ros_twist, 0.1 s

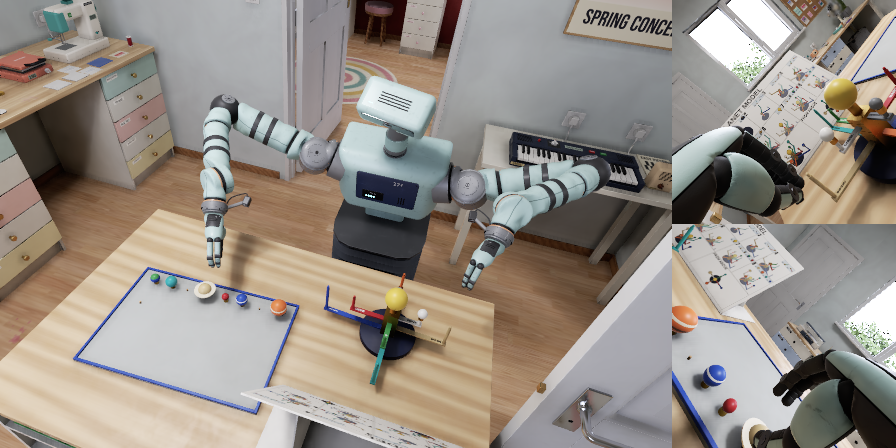R 539 -356 105, 32 10 -94, 90 29 34, 34, tips 13 16 104, 20 63 105, 5 63 105. L 468 255 172, 33 -11 -94, -90 28 -34, 0, tips 13 -35 104, 20 -42 105, 5 -41 105. Base. Camera 1153 86 888, -72 -17 -67, -28 96 7

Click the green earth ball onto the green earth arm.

right_twist: {linear: {x: 0.076, y: -0.261, z: -0.057}, angular: {x: 0.01, y: 0.01, z: -0.06}}
right_gripper: {position: 0.034}
right_thumb: {thumb_x: 0.000, thumb_y: 0.000, thumb_z: 0.000}
right_index: {index_x: 0.000, index_y: 0.000, index_z: 0.000}
right_middle: {middle_x: 0.000, middle_y: 0.000, middle_z: 0.000}
left_twist: {linear: {x: 0.000, y: 0.000, z: 0.000}, angular: {x: 0.00, y: 0.00, z: 0.00}}
left_gripper: {position: 0.000}
left_thumb: {thumb_x: 0.000, thumb_y: 0.000, thumb_z: 0.000}
left_index: {index_x: 0.000, index_y: 0.000, index_z: 0.000}
left_middle: {middle_x: 0.000, middle_y: 0.000, middle_z: 0.000}
cmd_vel: {linear: {x: 0.000, y: 0.000}, angular: {z: 0.00}}
